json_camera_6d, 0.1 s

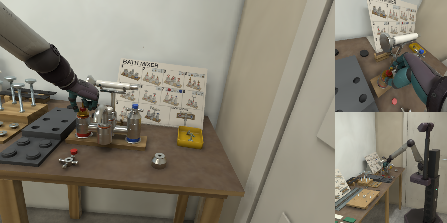R -291 -12 701, -30 73 61, 79 -16 59, 16, tips 16 24 125, 15 69 126, 6 43 74, -10 40 66, -21 39 59. Base. Camera 407, 12 -92 -36
{"arm": {"position": [-0.291, -0.012, 0.701], "rotation": [-0.529, -0.660, 0.534, 0.793, -0.161, 0.587], "gripper": 0.016, "thumb": [0.016, 0.024, 0.125], "index": [0.015, 0.069, 0.126], "middle": [0.006, 0.043, 0.074], "ring": [-0.010, 0.040, 0.066], "little": [-0.021, 0.039, 0.059]}, "base": [0.000, 0.000, 0.000]}

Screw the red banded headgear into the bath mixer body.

{"arm": {"position": [-0.290, -0.014, 0.702], "rotation": [-0.687, -0.624, 0.373, 0.626, -0.246, 0.740], "gripper": 0.016, "thumb": [0.015, 0.025, 0.124], "index": [0.015, 0.069, 0.126], "middle": [0.006, 0.043, 0.074], "ring": [-0.010, 0.040, 0.066], "little": [-0.021, 0.039, 0.059]}, "base": [0.000, 0.000, 0.000]}
